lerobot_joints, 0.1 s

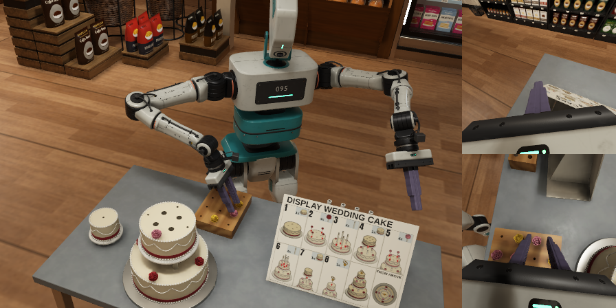R joints 81 81 -99 130 77 -52 -1, 386 -245 897, 26 33 -91, 79 -62 0, 42. L joints 109 28 -106 63 84 -53 39, 761 204 1132, 70 -6 -71, -6 -100 3, 0. Torso joints 393. Base. Camera 1504 -615 1979, -77 24 -59, 27 96 4
{"right_j1.pos": 80.9, "right_j2.pos": 80.6, "right_j3.pos": -99.4, "right_j4.pos": 129.7, "right_j5.pos": 77.5, "right_j6.pos": -52.0, "right_j7.pos": -1.5, "right_grip.pos": 33, "left_j1.pos": 108.9, "left_j2.pos": 27.8, "left_j3.pos": -106.4, "left_j4.pos": 63.3, "left_j5.pos": 83.6, "left_j6.pos": -52.8, "left_j7.pos": 38.7, "left_grip.pos": 0, "t1.pos": 393.2, "forward.pos": 0.0, "left.pos": 0.0, "turn_left.pos": 0.0}

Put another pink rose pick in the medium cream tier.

{"right_j1.pos": 82.5, "right_j2.pos": 80.3, "right_j3.pos": -101.6, "right_j4.pos": 129.7, "right_j5.pos": 77.1, "right_j6.pos": -51.2, "right_j7.pos": -1.4, "right_grip.pos": 33, "left_j1.pos": 108.9, "left_j2.pos": 27.8, "left_j3.pos": -106.4, "left_j4.pos": 63.3, "left_j5.pos": 83.6, "left_j6.pos": -52.8, "left_j7.pos": 38.7, "left_grip.pos": 0, "t1.pos": 392.6, "forward.pos": 0.0, "left.pos": 0.0, "turn_left.pos": 0.0}
